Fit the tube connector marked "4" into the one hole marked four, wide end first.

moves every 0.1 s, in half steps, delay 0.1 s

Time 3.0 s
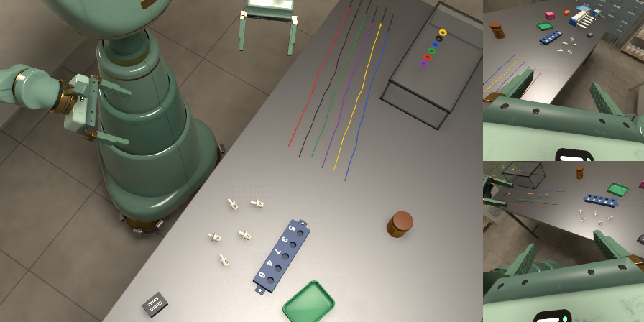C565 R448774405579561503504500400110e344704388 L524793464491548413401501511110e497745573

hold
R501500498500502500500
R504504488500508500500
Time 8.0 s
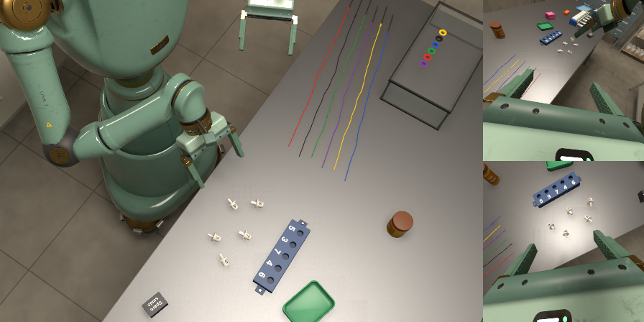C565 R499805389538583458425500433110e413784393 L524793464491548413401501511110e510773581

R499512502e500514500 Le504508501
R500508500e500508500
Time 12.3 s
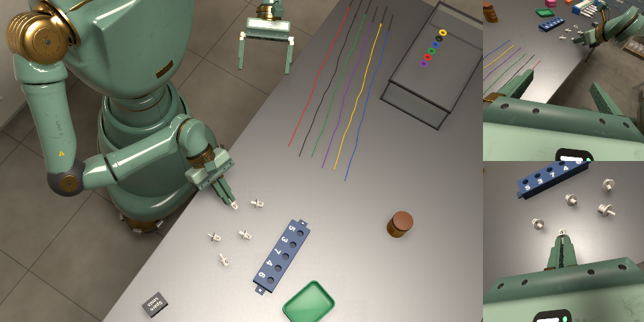C565 R505841384550568447427500432004e412803383 L524813464490548413401501511110e521784583

R502472501509514494500
R504470501515522494500
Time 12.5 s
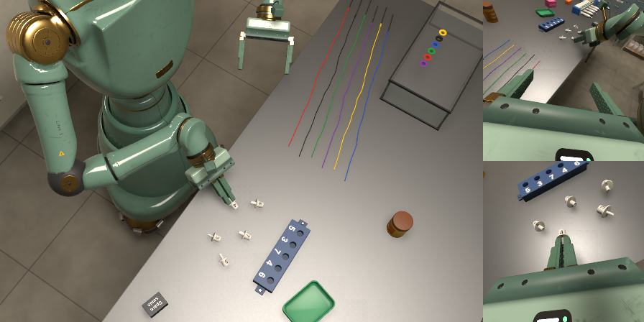C565 R505839384549569447424503435004e412804384 L524813463490548413401501511110e521784583

R506472499519528492500
R508472496520528490500
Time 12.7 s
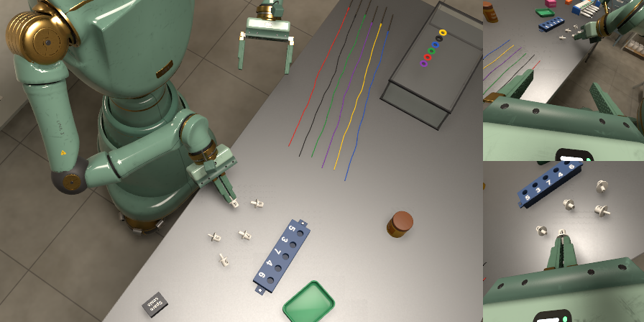C565 R506836384546571447419509442004e413805385 L524813464490548413401501511110e521784583

R510474493518530489500
R511478488518530489500
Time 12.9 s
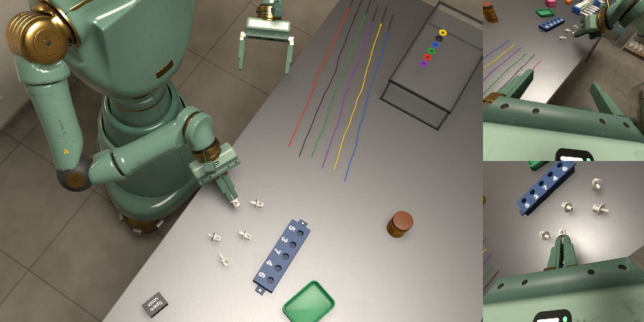C565 R507833383543574448414517452004e416806388 L524813464490548413401501511110e521784583

R514480485520530490500
R515482484520530490500
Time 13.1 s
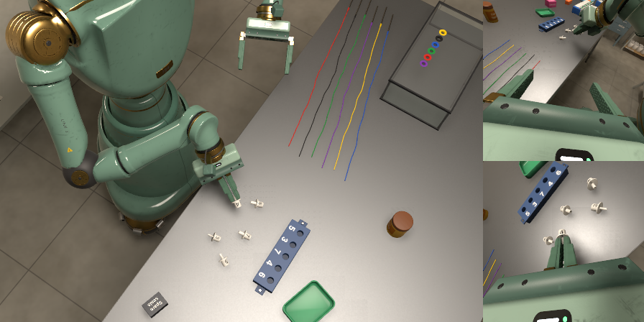C565 R508831382540576449410523464004e418808390 L524813464490548413401501511110e521784583

R518486483518528489500
R517490480520528487500
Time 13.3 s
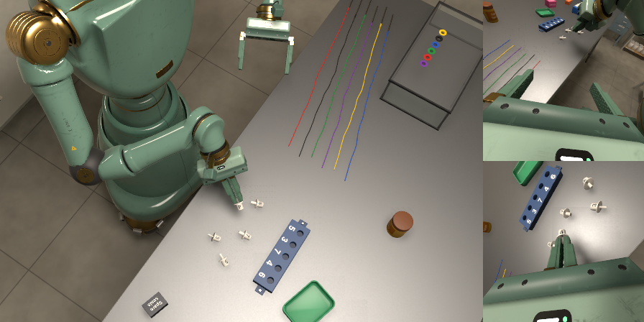C565 R509829380538578450408528474004e422808392 L524813463490548413401501511110e521784583

R518492476521530488500
R519494474520530490500
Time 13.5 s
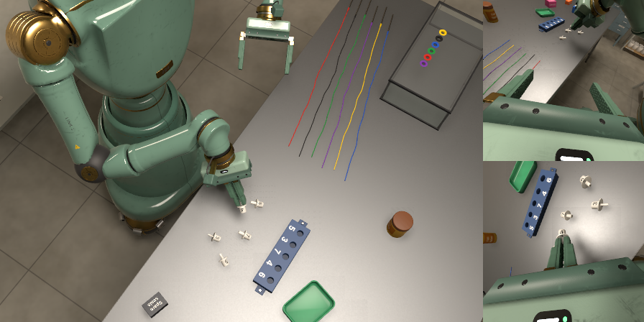C565 R512828378536580452407534486004e424809394 L524813464490548413401501511110e521784583

R522494474518530489500
R522496474518528489500
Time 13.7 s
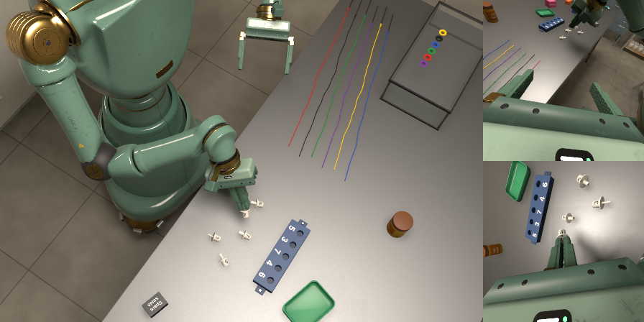C565 R514827374533583455408539504004e428808395 L524813463490548413401501511110e521785583

R521496473518528489500
R520494470520530487500
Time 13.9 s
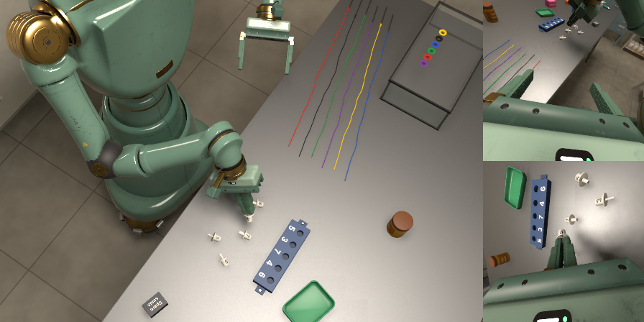C565 R517827371531585458411541517004e431807396 L524814464490548413401501511110e521785583

R521496468521530488500
R521496468520528490500
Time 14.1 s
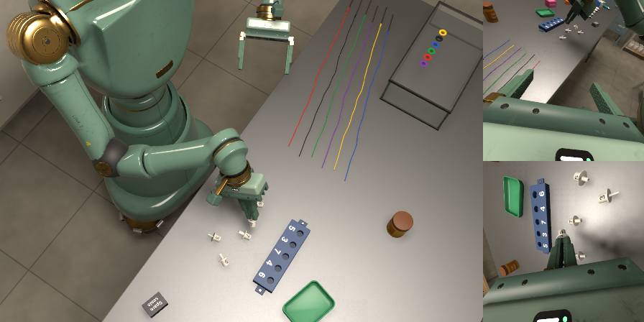C565 R519827368531587461415544531004e435806397 L524813464490548413401501511110e521785583

R521496468518528489500
R521494468518528489500
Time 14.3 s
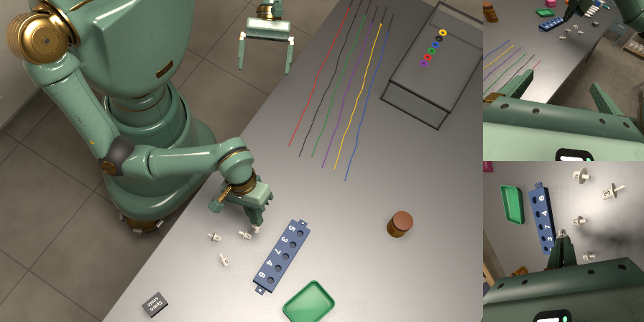C565 R522826364530589465421544543004e438804397 L524814464491548413401501511110e521785583

R520496467518530489500
R520498467520530487500
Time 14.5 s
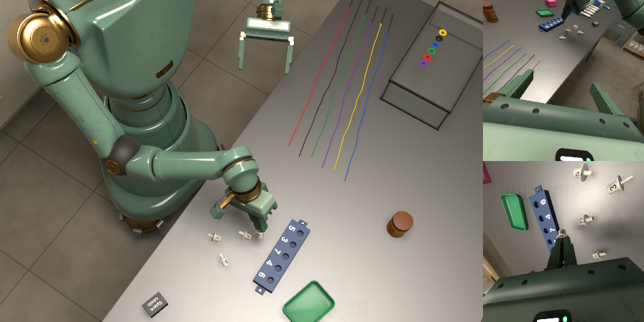C565 R524826362530590467426543552004e441801396 L524814464491548413401501511110e521785583

R520498470520528487500
R519500469520528490500
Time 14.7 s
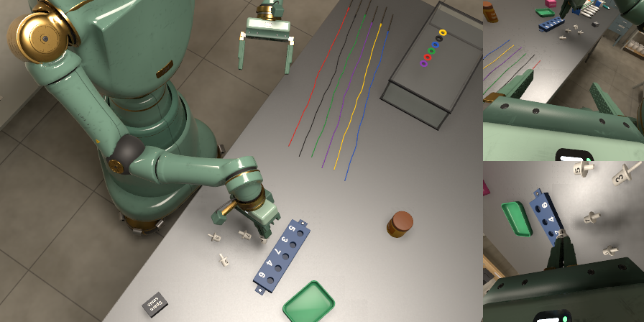C565 R526826358530591471435542563004e444799396 L524814464491548413401501511110e521785583

R516504469520530490500
R516504472520530487500
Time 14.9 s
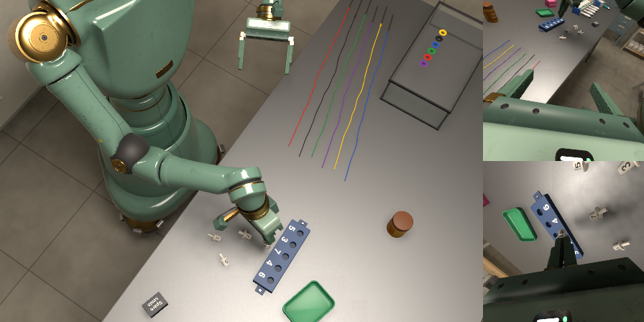C565 R529826353531592476446537576004e447796395 L524813464491548413401501511110e521785583

R516504472518528489500
R513506472518528489500
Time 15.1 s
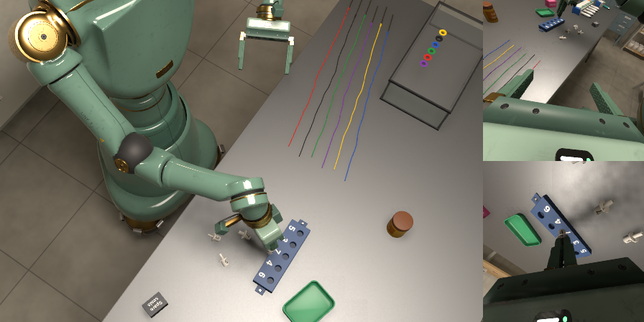C565 R531827350532592480457533584004e449793394 L524814463490548413401501511110e521785583

R511506476518530489500
R510506477518530489500
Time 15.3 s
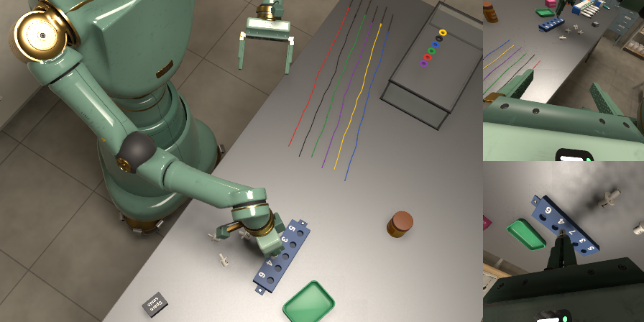C565 R532828347534593483468528591004e451790392 L524814463490548413401501511110e521785583

R508506479520530487500
R506506482520530487500
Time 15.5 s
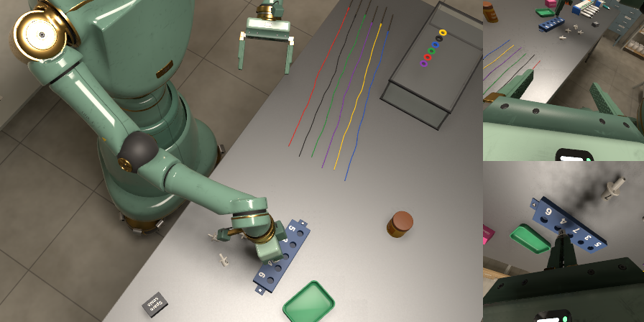C565 R533829345536592486480522596004e453787391 L524814464490548413401501511110e521785583

R505506484520528490500
R504506488520528490500
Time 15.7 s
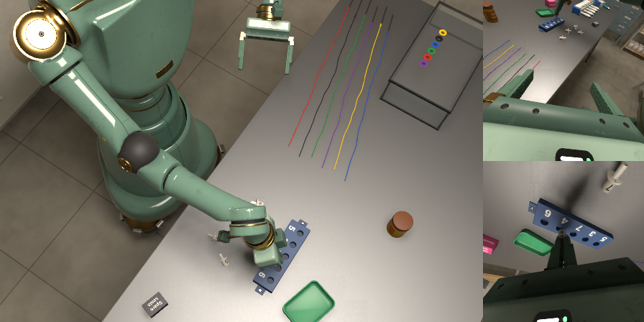C565 R534829343538592488490517598004e453785390 L524814463490548413401501511110e521784583

R502504491518528489500
R500502493514524491500
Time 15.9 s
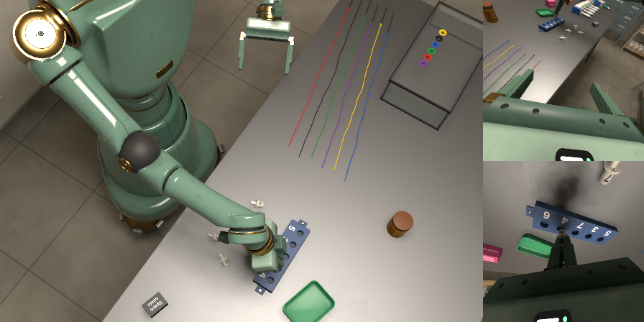C565 R535830342541591492504507600004e454783390 L524814463490548413401501511110e521784583

R498500496512516494500
R498500499505508496500
